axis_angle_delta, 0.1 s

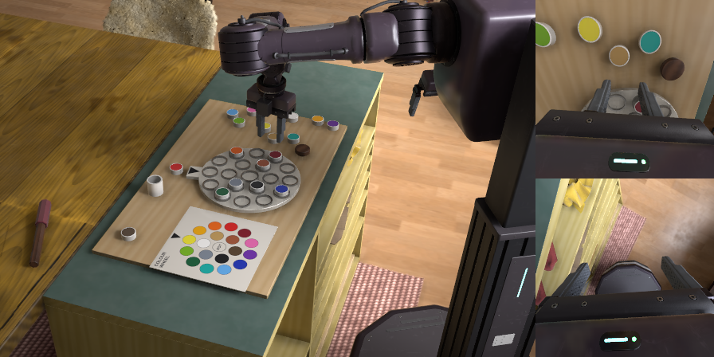R 376 -25 87, 27 1 -96, 1 -100 -1, 110. L 374 399 60, 0 0 -100, -64 -77 0, 42. Base. Camera -1139 719 1100, 78 -16 -61, -19 -98 2

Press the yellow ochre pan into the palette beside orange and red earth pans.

right position: 0.0 0.0 0.0
left position: 2.9 -1.2 -0.6; rotation: 0.02 -0.02 -1.00 4.5
base: 0.0 0.0 0.0
